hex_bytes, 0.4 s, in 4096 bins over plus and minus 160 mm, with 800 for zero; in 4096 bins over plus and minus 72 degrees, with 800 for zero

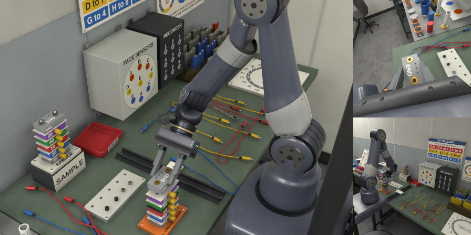R -28 775 795, -37 71 -60, -85 -1 52, 43. Base. Camera 943, 1 59 81, 100 -1 0

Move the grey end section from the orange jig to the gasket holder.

8907FE675800800800B22800800800
